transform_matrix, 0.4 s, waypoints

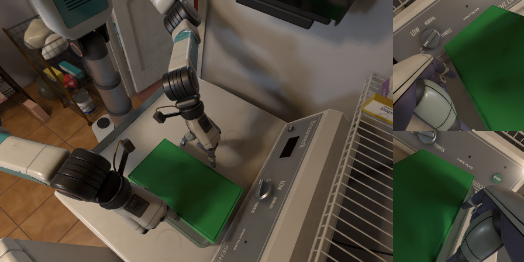R 595 -312 83, -5 19 -98, 100 2 -5, 66, tips 15 -11 122, 16 104 118, 7 36 87, -8 32 78, -18 33 71. L 595 -129 71, -4 -15 -99, -100 4 4, 65, tips 15 11 122, 16 -103 119, 6 -36 87, -9 -31 79, -18 -32 71. Camera 713 -360 618, -26 45 -85, 82 56 5
right matrix: -0.013 0.999 -0.050 0.595 0.982 0.023 0.186 -0.312 0.187 -0.047 -0.981 0.083; gripper: 0.066; thumb: 0.015 -0.011 0.122; index: 0.016 0.104 0.118; middle: 0.007 0.036 0.087; ring: -0.008 0.032 0.078; little: -0.018 0.033 0.071
left matrix: -0.029 -0.999 -0.043 0.595 -0.988 0.035 -0.149 -0.129 0.151 0.038 -0.988 0.071; gripper: 0.065; thumb: 0.015 0.011 0.122; index: 0.016 -0.103 0.119; middle: 0.006 -0.036 0.087; ring: -0.009 -0.031 0.079; little: -0.018 -0.032 0.071

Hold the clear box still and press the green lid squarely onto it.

right matrix: 0.045 0.999 -0.020 0.591 0.968 -0.039 0.247 -0.335 0.246 -0.030 -0.969 0.084; gripper: 0.054; thumb: 0.015 -0.001 0.122; index: 0.015 0.096 0.121; middle: 0.007 0.036 0.086; ring: -0.008 0.031 0.078
left matrix: -0.029 -0.999 -0.044 0.595 -0.988 0.035 -0.149 -0.129 0.150 0.039 -0.988 0.070; thumb: 0.015 0.010 0.122; ring: -0.009 -0.031 0.078; little: -0.017 -0.032 0.071
